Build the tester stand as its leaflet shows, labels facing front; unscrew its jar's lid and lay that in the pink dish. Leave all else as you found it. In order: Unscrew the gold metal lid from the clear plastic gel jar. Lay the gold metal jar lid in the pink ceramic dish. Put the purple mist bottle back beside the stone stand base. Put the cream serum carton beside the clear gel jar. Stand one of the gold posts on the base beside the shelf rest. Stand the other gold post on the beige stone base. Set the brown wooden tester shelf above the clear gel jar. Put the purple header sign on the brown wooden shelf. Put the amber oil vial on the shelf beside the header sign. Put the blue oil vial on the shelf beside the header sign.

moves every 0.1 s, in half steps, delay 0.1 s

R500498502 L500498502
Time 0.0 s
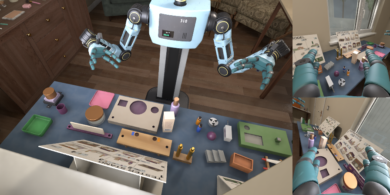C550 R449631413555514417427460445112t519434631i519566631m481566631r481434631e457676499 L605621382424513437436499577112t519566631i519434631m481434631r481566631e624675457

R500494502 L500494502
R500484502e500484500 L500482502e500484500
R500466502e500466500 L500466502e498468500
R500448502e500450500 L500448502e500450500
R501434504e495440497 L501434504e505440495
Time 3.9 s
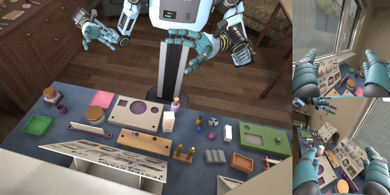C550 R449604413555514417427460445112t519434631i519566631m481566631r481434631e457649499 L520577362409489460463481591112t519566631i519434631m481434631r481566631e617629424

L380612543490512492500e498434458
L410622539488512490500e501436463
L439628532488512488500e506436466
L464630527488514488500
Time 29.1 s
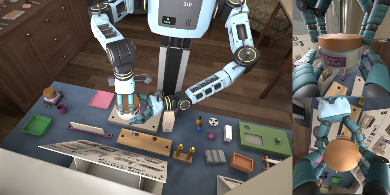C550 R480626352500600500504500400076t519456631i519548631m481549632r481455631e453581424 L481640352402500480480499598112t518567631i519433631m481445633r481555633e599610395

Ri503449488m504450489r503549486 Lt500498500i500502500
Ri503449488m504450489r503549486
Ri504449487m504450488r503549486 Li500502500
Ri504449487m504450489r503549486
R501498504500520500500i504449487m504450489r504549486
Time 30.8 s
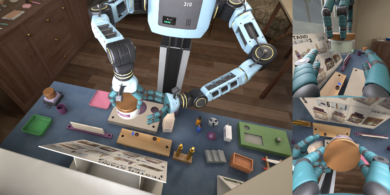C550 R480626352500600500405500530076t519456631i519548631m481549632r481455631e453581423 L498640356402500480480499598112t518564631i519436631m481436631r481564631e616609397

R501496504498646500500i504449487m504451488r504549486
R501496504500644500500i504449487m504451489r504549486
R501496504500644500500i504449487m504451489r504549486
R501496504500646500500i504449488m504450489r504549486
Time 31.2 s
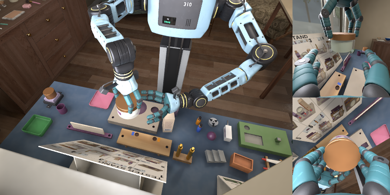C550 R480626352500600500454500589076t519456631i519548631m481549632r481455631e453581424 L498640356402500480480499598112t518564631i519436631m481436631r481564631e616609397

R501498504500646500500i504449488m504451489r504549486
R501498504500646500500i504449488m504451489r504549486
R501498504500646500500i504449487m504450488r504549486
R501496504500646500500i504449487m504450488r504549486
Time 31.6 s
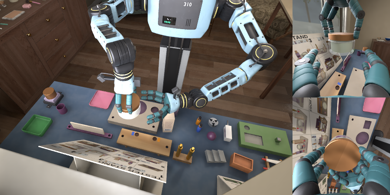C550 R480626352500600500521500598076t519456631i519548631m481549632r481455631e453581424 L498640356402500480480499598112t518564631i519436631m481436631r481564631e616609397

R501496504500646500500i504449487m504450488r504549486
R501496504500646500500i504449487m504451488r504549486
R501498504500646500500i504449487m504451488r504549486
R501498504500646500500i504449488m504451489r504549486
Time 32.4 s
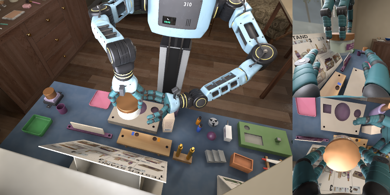C550 R480626352500600500598500479076t519456631i519548631m481549632r481455631e453582423 L498640356402500480480499598112t518564631i519436631m481436631r481564631e616609397

R501498504500556500500i504449487m504451488r504549486
Ri504449488m504451489r504549486
Ri504449488m505451489r504549486
Rt498533495i504449488m505451489r504549486
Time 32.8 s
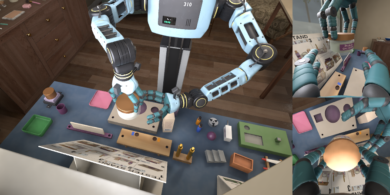C550 R480626352500600501586501449076t519456631i519548631m481549631r481455631e454582423 L498640356402500480480499598112t518564631i519436631m481436631r481564631e616609397

R501496504498502500500i505449488m505451489r504549486
Ri505449488m505451489r504549486
Ri505449487m505451489r504549486
Ri505449487m505451489r504549486
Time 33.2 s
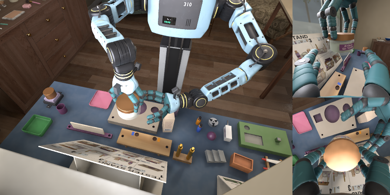C550 R480626352500600500586500448076t518456631i519548631m481549631r481455631e453582423 L498640356402500480480499598112t518564631i519436631m481436631r481564631e616609397

Ri505449487m505451489r504549486 Lt500499500i500501500m500501500r500499500
Ri505449487m505451489r504549486 L513498506t500488500i500511500m500512500r500488500
Ri505449487m505451489r504549486 L532498508t500488500i500511500
Ri505449487m505451489r504549486 L552478519500494492500t500489500i500511500m500511500r500489500
Ri505449487m505451489r504549486 L567446530505486481500t500489499i500510499m500511499r500490499
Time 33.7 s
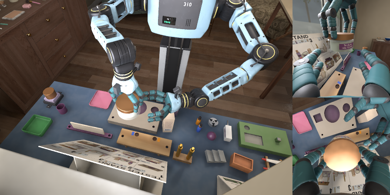C550 R480626352500600500586500448076t518456631i519548631m481549631r481455631e453582424 L502640357402501480480499598090t519553631i519446632m481448631r481552631e620608398

R502504512500498500500i504449487m505451489r504549486 L567414544507482470500t500488500i500510500m500511500r500489500
R504514524500492500500i504449487m505451489r504549486 L561396554509480464500t500490500i500511500m500510500r500489500e590542568
R508534543500484500500i504449488m505451489r504549486 L555388557511480459500i500504500m500505500r500495500
R510556565500472500500i504449488m505451489r504549486 L551384553510476457500i500504500m500504500r500496500
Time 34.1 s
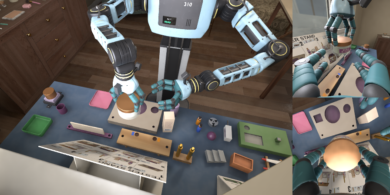C550 R480627354499600500587500450076t518456631i519548631m481549631r481455631e452582424 L510628362406516471471498596069t519541631i519456631m481458631r481542631e632610405

R514576583500464500500i504449488m505451489r504549486 L548380548512472457500t500498500m500503500r500497500
R516588595500460498500i504449487m505451489r504549486 L545382546515472459500t500492499i500511499m500511499r500489499
R517592601502458498500i504449487m505451489r504549486 L543388547517472460500t500498500i500503500m500503500r500497500
R520594604502456498500i504449488m505451489r504549486 L542404549519472460500t500502500m500499500r500501500
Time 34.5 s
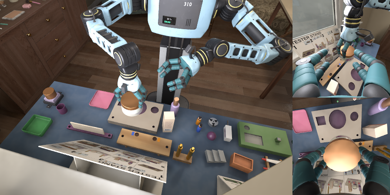C550 R482639365499600499594500467076t518456631i519548631m481549631r481455631e443588430 L518611370416539461458499591058t519536631i519462631m481464631r481536631e636610408

R519594602502456500500i504449488m505451489r504549486 L542426549521472459500i500497500
R519594598502458500500i504449488m505451489r504549486 L542454549523472459500
R518584586502464500500i504449487m505451489r504549486 L542488549523472461500m500498500r500502500
R515572570502470498500i504449487m505451489r504549486 L540524547525474461500
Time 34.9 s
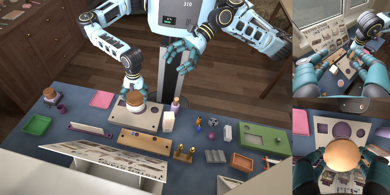C550 R485656382500600499600500492076t518456631i519548631m481549631r481455631e433597439 L526601378435562456443499582063t519540631i519460631m481461631r481539631e631598400

R512562551502478498500i504449488m505451489r504549486 L539562546526474463500
R507558537502484500500i504449488m505451489r504549486 L536596542526474465500e480500490
R505554526502490500500i504449488m505451489r504549486 L536620540526476467500e487510496
R503552516500494500500i504449487m505451489r504549486 L534634538527476470500e494520501
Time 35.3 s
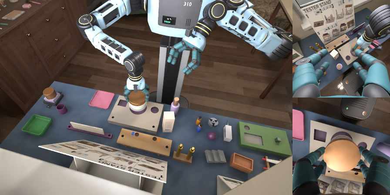C550 R486665389500600500600500502076t518456631i519548631m481549631r481455631e431600442 L531611384452577457434500575063t519540631i519460631m481460631r481539631e628597399

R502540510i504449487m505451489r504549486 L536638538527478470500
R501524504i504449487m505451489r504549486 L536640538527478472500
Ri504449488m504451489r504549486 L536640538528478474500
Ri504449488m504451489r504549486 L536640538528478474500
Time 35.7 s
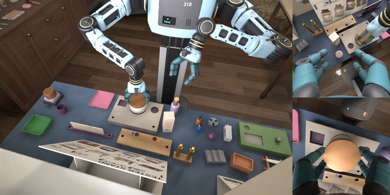C550 R486671390500600500600500503076t518456631i519548631m481549631r481455631e431603442 L537633390469588465425500566063t519540631i519460631m481460631r481539631e628601399

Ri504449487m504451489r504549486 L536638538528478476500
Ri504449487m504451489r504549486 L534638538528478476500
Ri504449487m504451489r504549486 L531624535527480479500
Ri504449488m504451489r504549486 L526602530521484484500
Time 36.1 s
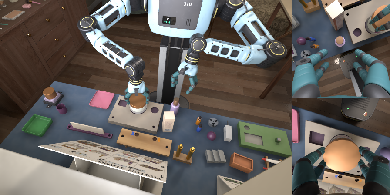C550 R486671390500600500600500503076t518456631i519548631m481549631r481455631e432603442 L542655395484596477418500557063t519540631i519460631m481460631r481539631e627609401

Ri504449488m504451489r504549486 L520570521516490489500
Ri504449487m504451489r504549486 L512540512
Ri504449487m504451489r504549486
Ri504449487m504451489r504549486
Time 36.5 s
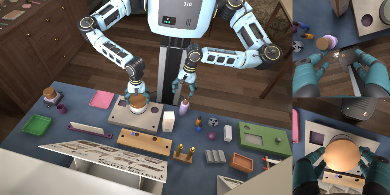C550 R486671390500600500600500503076t518456631i519548631m481549631r481455631e432603442 L545666399491598485414500552063t519540631i519460631m481460631r481539631e626614403

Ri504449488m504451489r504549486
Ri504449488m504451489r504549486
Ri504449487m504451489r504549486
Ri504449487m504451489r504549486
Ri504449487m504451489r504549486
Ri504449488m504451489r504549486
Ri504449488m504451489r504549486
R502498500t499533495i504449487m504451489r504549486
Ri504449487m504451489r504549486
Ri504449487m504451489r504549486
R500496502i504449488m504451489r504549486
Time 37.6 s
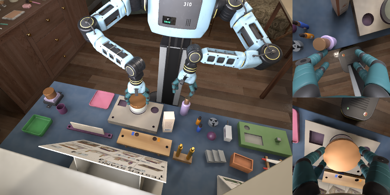C550 R486671390500600500600500503076t519456631i519548631m481549631r481455631e432603442 L545667399491598485414500552064t519540631i519460631m481460631r481539631e626614403

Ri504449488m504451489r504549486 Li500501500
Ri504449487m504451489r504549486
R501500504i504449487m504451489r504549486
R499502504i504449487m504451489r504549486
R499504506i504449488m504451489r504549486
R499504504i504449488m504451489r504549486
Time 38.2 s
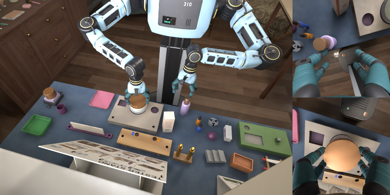C550 R486672390500600500600500503076t519456631i519548631m481549631r481455631e432603442 L545667399491598485414500552063t519540631i519460631m481460631r481539631e626614403

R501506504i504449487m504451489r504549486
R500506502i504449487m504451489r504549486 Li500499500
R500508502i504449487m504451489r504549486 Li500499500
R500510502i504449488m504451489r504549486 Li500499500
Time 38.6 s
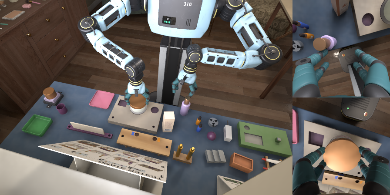C550 R486673390500600500600500503076t519456631i519548631m481549631r481455631e432604443 L545667399491598485414500552063t519540631i519460631m481460631r481539631e626614403

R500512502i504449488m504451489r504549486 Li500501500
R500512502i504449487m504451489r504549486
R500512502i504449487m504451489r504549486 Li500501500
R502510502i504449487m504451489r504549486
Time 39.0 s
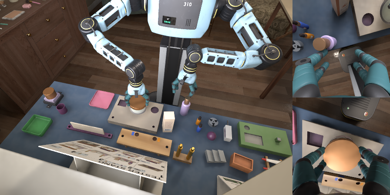C550 R486676390500600500600500503076t519456631i519548631m481549631r481455631e432605443 L545667399491598485414500552063t519540631i519460631m481460631r481539631e626614403

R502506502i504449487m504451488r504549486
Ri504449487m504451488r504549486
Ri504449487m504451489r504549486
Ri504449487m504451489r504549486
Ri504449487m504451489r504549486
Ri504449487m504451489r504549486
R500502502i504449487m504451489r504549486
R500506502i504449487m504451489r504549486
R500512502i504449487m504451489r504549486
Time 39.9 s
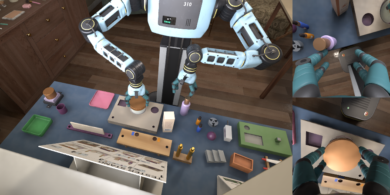C550 R486676390500600500600500503076t519456631i519548631m481549631r481455631e432605442 L545667399491598485414500552063t519540631i519460631m481460631r481539631e626614403

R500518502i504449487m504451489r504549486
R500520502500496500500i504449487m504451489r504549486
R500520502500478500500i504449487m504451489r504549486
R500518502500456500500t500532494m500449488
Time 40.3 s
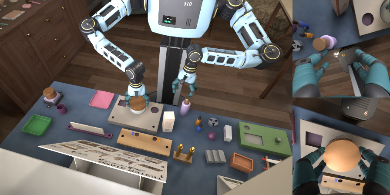C550 R486677390500600499600500504076t519456631i519548631m481549631r481455631e432605442 L545667399491598485414500552063t519540631i519460631m481460631r481539631e626614403

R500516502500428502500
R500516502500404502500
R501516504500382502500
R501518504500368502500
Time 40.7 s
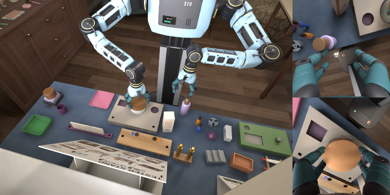C550 R486677390500600499591500541076t520456631i519548631m481549631r481455631e432605442 L545667399491598485414500552063t519540631i519461631m481460631r481539631e626614403

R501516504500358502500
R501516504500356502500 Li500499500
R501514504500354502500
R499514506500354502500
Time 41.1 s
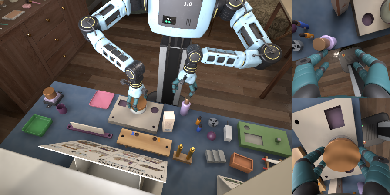C550 R486676390501600500540500592075t520456631i519548631m481549631r481455631e432603441 L545667399491598485414500552063t519540631i519460631m481460631r481539631e626614403

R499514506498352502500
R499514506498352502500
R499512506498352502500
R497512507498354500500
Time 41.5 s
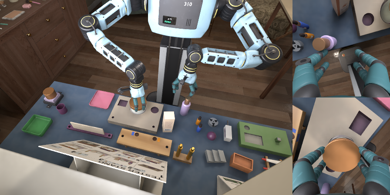C550 R486676390500600500464500593075t520456631i519547631m481548631r481454631e432601441 L545667399491598485414500552063t519540631i519460631m481460631r481539631e626614403

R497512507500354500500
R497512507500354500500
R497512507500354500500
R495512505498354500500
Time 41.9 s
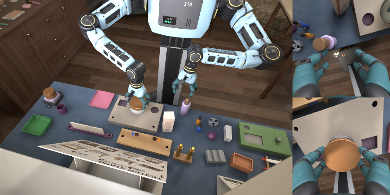C550 R487676390500600500409500541075t520456631i519547631m481548631r481454631e433599440 L546667399491598485414500552063t519540631i519460631m481460631r481539631e626614403

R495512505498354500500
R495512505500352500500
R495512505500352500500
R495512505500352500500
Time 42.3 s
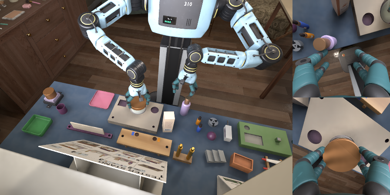C550 R487676390500600500407500464075t520456631i519547631m481548631r481454631e433598439 L546667399491598485414500552063t519540631i519460631m481460631r481539631e626614403

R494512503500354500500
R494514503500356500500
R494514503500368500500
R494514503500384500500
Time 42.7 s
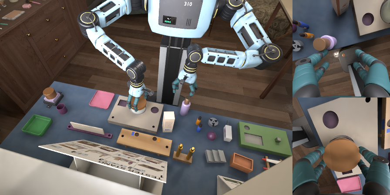C550 R486676390500600500458500409075t520456631i519547631m481549631r481454631e433596439 L546667399491598485414500552063t519540631i519460631m481460631r481539631e626614403

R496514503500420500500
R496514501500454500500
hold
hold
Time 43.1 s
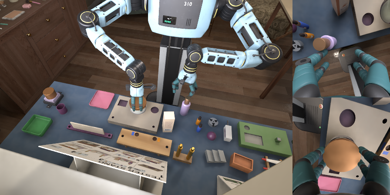C550 R486676390500600500499500400075t520456631i519547631m481549631r481454631e433596439 L545667399491598485414500552064t519540631i519460631m481460631r481539631e626614403

hold
hold
R496492501 L510500510500498500500
R494470503 L522500520500496500500
R489448504500504500500 L533500524500484500500
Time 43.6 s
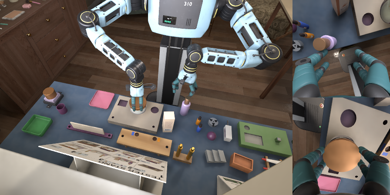C550 R486676390500600500501500400075t520456631i519547631m481549631r481455631e433595439 L546667399491598485414500552064t519540631i519460631m481460631r481539631e627614404

R479430510500510500500 L539498525500472500500
R465424517500520500500 L537498522500462500500
R447424522500530500500 L533498514500458500500
R430426526500538500500 L524500508500464500500
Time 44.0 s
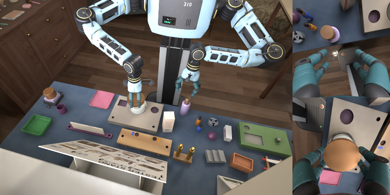C550 R483667391500600499497499400075t520456631i519547631m481549631r481455631e429592442 L551667402492598484409500541064t519540631i519460631m481460631r481539631e631614406

R418428530502546502500 L517500505500470498500
R410436531502550502500
R409448534502552502500 L505500503
R409470534502552500500
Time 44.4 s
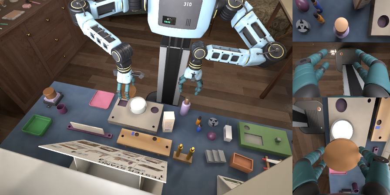C550 R472656395500600499475500403075t520456631i519547631m481549631r481455631e422587452 L554667403496598483403500525064t519540631i519460631m481460631r481539631e633614408

R409492536502552500500e471494571
R409518536502552500500e478500565
R407540536500552502500
R407564536500550502500
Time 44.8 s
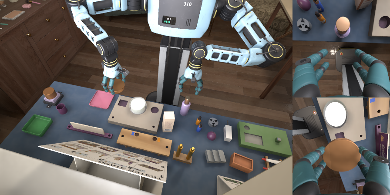C550 R457653399501600500449500414075t520456631i519547631m481549631r481455631e417586463 L554667403496598483403500523064t519540631i519460631m481460631r481539631e633614408

R409582536500550502500
R409596536500550502500
R413600535500550502500
R426586530500542502500
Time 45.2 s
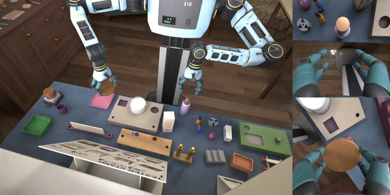C550 R443665404501600500427501431075t520456631i519547631m481549631r481455631e415589472 L554667403496598483403500523064t519540631i519460631m481460631r481539631e633614408

R444568525500532502500
R466540515
R483520509498510500500
hold
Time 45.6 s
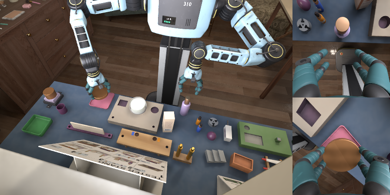C550 R432677407500600501415501448075t520456631i519547631m481549631r481455631e414591475 L554667403496598483403501523064t519540631i519460631m481460631r481539631e632614408

hold
hold
hold
hold
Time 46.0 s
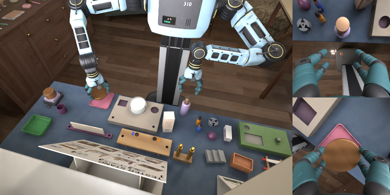C550 R431678408500600500414500449075t520456631i519547631m481549631r481455631e414591476 L554667403496598483403501523064t519540631i519460631m481460631r481539631e632614408

hold
R504498499 L502500502
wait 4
R503508504
R503520504
